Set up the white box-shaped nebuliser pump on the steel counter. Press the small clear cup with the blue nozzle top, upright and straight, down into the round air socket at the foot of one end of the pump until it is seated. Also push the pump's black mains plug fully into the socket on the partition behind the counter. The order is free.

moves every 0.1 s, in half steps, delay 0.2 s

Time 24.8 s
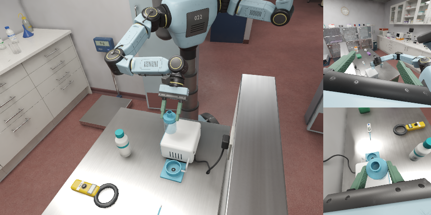C541 R495643389476573436406499533050e443610458 L586534494424507435438525575110e655600536

R501500411
R501502411
R499514418
R500528433
R501546462
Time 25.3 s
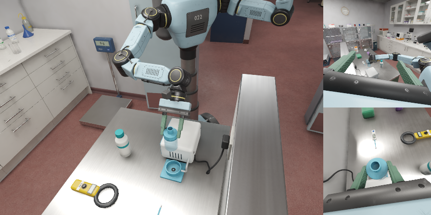C541 R495645366477573435405499532050e454610453 L586534494424507435438525575110e655600536

R500558487
R501566502
R500562506
R502550506
R501536504
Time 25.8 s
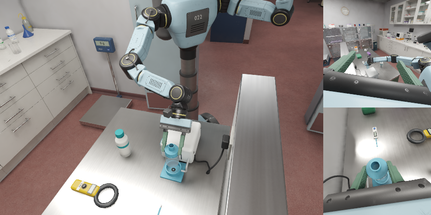C541 R495660362477572435405499533050e459616453 L586534494424507435438525575110e655600536

R501528502
R501524502
R501524502
R498526501
R500526500
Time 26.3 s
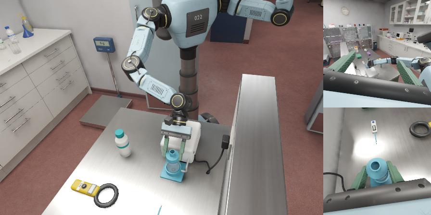C541 R495668362477572435405499533050e460619454 L586534494424507435438525575110e655600536

R502522499
R500512500
hold
hold
R501514502
